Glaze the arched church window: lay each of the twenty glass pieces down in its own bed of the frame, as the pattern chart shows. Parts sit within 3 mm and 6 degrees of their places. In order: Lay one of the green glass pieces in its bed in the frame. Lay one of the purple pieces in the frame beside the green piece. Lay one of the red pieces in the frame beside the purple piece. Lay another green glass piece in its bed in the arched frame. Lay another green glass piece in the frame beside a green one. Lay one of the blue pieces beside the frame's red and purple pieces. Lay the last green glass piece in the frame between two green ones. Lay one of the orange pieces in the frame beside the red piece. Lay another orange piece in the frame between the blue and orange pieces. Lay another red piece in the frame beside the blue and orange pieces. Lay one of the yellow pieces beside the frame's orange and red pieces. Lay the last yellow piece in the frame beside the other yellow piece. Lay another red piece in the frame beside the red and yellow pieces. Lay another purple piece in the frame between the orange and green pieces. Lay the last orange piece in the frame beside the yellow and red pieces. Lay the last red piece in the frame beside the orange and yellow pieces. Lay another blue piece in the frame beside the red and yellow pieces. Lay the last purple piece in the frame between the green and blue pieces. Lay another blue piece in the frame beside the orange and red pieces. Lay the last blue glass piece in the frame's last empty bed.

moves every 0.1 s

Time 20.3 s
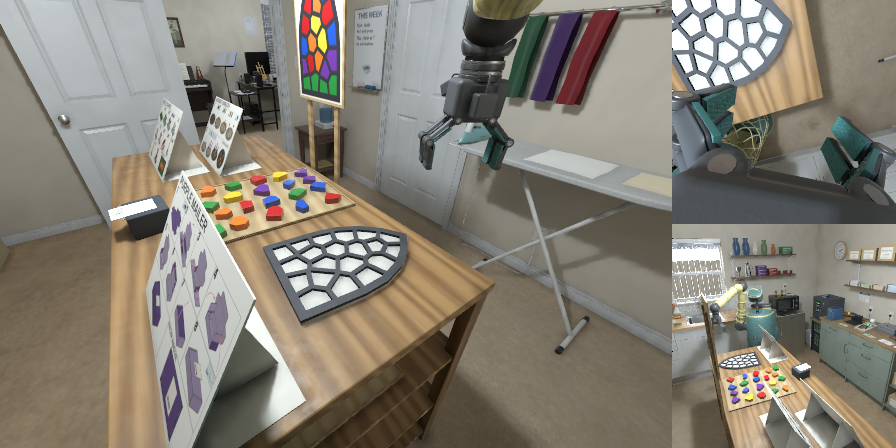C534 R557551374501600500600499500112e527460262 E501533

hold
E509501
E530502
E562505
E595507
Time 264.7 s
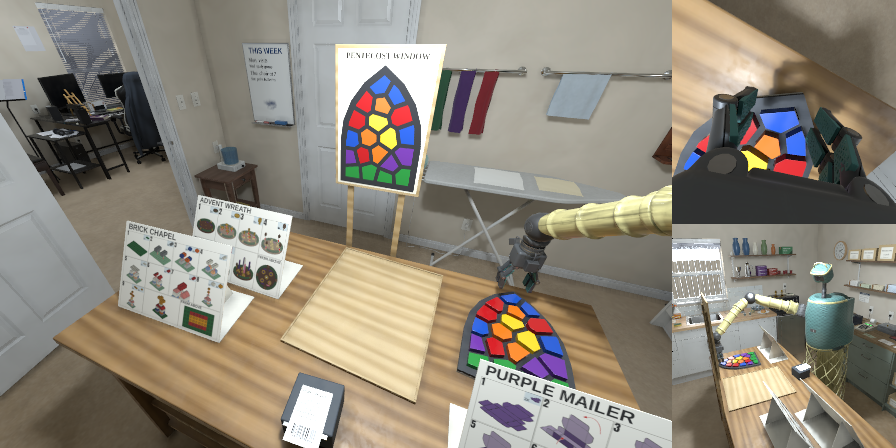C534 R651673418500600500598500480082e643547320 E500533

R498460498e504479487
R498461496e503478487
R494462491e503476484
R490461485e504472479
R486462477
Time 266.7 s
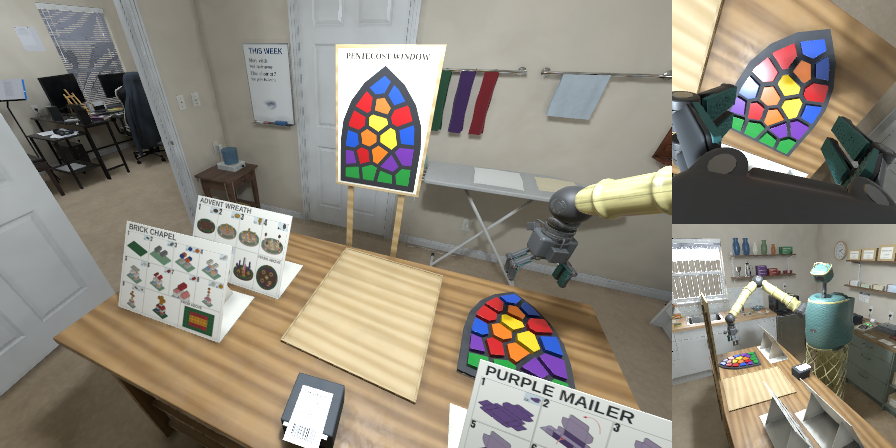C534 R635638387500600500598500480112e649513288 E500533

hold
hold
hold
hold
hold
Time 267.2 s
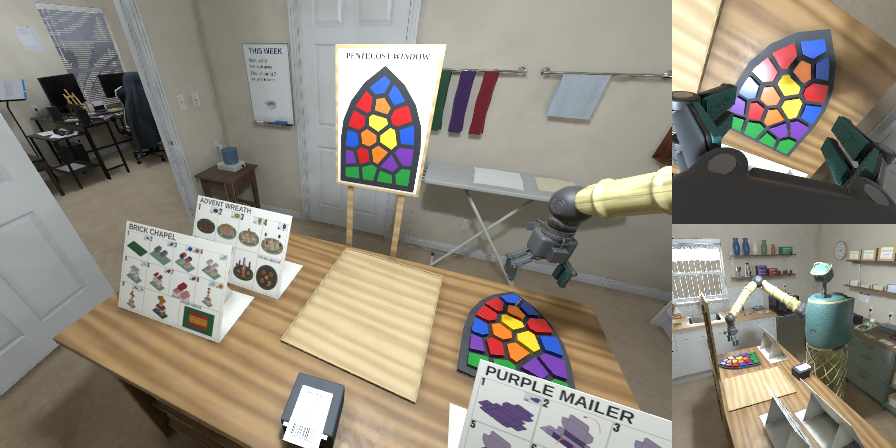C534 R635638387500600500598500480112e649513288 E500533

done
